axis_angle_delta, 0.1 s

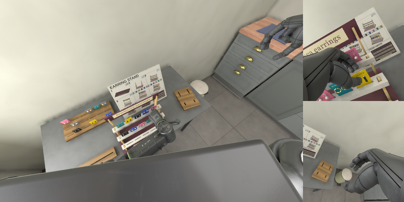R 359 -401 1370, 0 0 -100, 100 0 0, 36, tips 13 15 104, 20 63 105, 5 63 105, -9 34 56, -18 32 50. L 396 -86 928, 38 -10 -92, -83 -48 -29, 19, tips 12 -24 105, 20 -55 105, 5 -55 105, -8 -33 56, -18 -33 50. Base. Camera 119 -13 1575, 51 -7 -86, -14 -99 0

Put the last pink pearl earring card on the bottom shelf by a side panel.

right position: 0.0 0.0 0.0; gripper: 3.6; thumb: 0.0 -0.1 0.0; index: 0.0 0.1 0.0; middle: 0.0 0.0 0.0; ring: 0.0 0.0 0.0; little: 0.0 0.0 -0.1
left position: -0.1 0.0 1.5; rotation: 0.54 -0.84 0.00 3.9; gripper: 1.9; thumb: 0.0 0.0 0.0; index: 0.0 -0.1 0.0; middle: 0.0 0.0 0.0; ring: 0.0 0.0 0.0; little: 0.0 0.0 0.0
base: 0.0 0.0 0.0
